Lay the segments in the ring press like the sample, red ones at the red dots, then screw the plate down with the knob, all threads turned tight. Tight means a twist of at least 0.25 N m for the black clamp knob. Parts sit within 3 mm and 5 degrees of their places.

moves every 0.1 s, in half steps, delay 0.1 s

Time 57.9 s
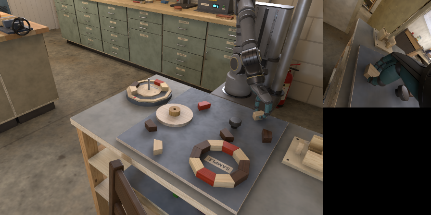C533 R600624434500600500532500405025t513519605i518557606m503557605e595542527

R494478502500502500500t502519494i499488496
R483456504500504500500i499487496m501493498
R447440512500506500500t502519495
R408440522500510500500
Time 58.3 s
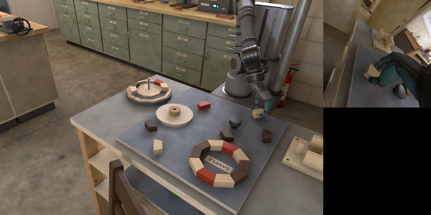C533 R599621434500600500531500405023t513520604i517556605m503556605e595542529

R373454531500512500500m500494498
R355472536500514500500
R347486539500514500500
R343494540500514500500
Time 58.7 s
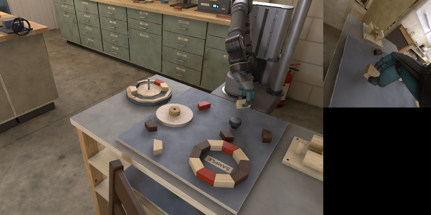C533 R580614439501600500525499403023t513520604i517556605m503556605e595543534

R341498541500514500500e484496477
R341500541501514502500e481494462
R343502540501514502500e480492446
R345500539501514502500e472494442
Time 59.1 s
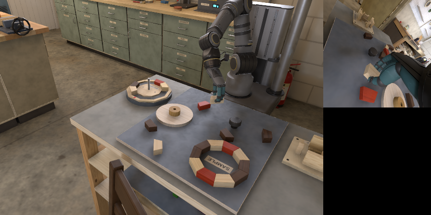C533 R556614445501600499517499402023t513520604i517556605m503556605e593543531

R345498539499514503500e447506461
R342498538499514503500e420522489
R340500539499514503500
R340506539501514502500
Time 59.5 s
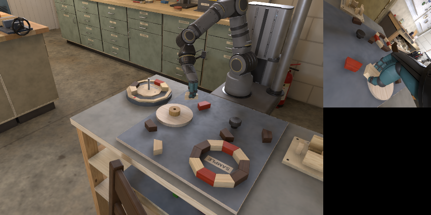C533 R532613452501600498510498401023t513520604i517556605m503556605e585543525

R340508539503514501500
R343510540503514501500
R351516537503514501500
R366526534501514502500e418564486
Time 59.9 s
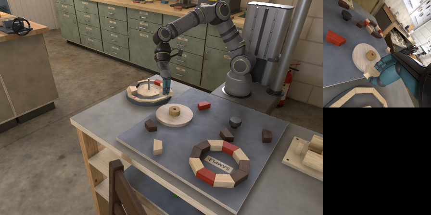C533 R507613458501600499503499400023t513520604i517556605m503556605e568552528

R399536526501512502500
R435542515
R466534507
hold
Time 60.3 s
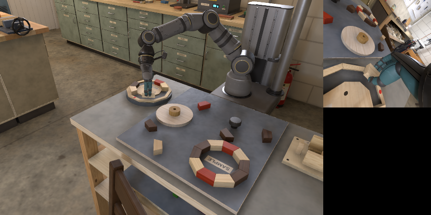C533 R491619462500600500498500400023t513520604i517556605m503556605e557561526

R496508501500502500500
hold
R500500500
hold
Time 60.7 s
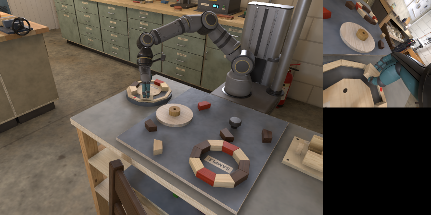C533 R490620462500600499497499400023t513520604i517556605m503556605e556563526

hold
R499500503500498500500
R501500509501496502500
R501500512
R500502514t501519494
R501504512
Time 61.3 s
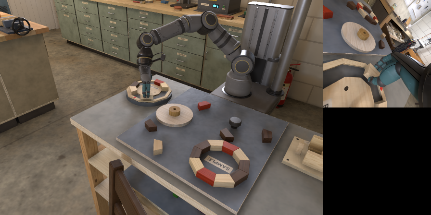C533 R490620463500600500498500400023t513520604i517556605m503556605e556563526

R500508507
R499512503
R500514500
R500512500
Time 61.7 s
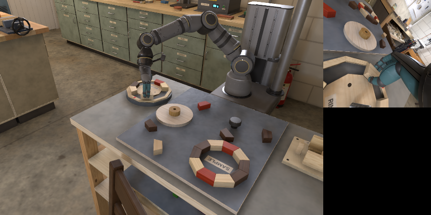C533 R490621465500600500498500400023t513521604i517556605m503556605e556563527

hold
hold
hold
R499502498t500513497i500491498m500496499
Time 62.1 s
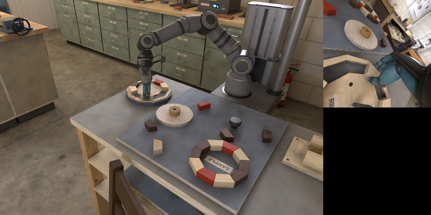C533 R490623465500600500498500400023t513521604i517556605m503556605e556563528

Rt500504499i500497499m500499499
Rt500499500i500501500m500501500
Rt500499500i500502500m500501500
R500498500t500499500i500502500m500502500
R502492499t500498500i500502500m500503500
R503474498500498500500t500494500i500506500m500507500
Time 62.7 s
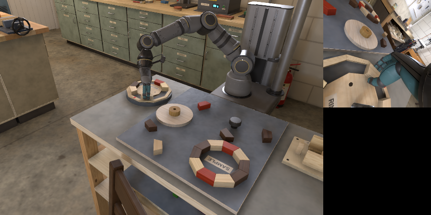C533 R490623465500600500498500400027t513518604i518558605m503558605e555563528

R512456497500496500500t500492500i500509500m500509500
R548452489500488500500t500495500
R589460478500480500500
R623476471500472500500e566444508
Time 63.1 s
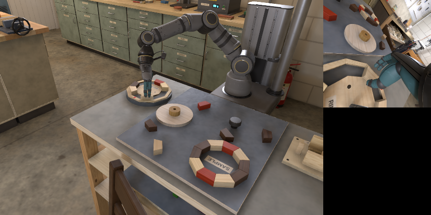C533 R492618464499600500501500400042t513512604i518566605m503566605e557561528

R640488467500470500500e572442506
R646496465501468497500e575446500
R649500466501468497500
R650500465501468497500
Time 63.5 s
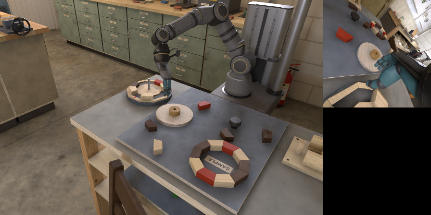C533 R512615459499600500516500401044t513511604i518567605m503567605e568552529

R649502466502468499500
R640508467502470499500
R626516472501472497500
R593526480501478497500
